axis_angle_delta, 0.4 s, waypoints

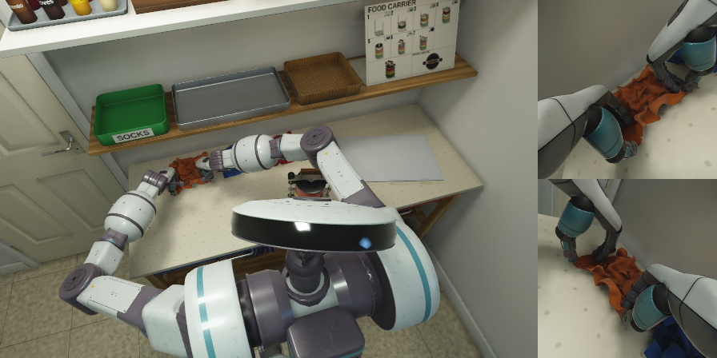R 806 188 819, 3 1 -100, 87 49 3, 0, tips 22 51 151, 29 68 153, 6 68 152. L 789 350 829, 3 1 -100, -99 10 -3, 39, tips 21 -28 153, 30 -88 155, 6 -88 154. Base. Camera -127 113 2036, 56 -14 -81, -27 -96 -2

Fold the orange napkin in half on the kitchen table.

right position: 0.1 0.0 -0.3; rotation: -0.21 -0.61 -0.77 0.1; thumb: 0.2 1.8 -0.7; index: 0.0 -1.4 -0.5; middle: 0.1 -0.4 -0.1
left position: 1.1 0.0 0.1; rotation: -0.32 -0.95 0.00 1.9; gripper: 4.0; thumb: 0.0 0.0 0.0; index: 0.0 0.0 0.0; middle: 0.0 0.0 0.0
base: 0.0 0.0 0.0
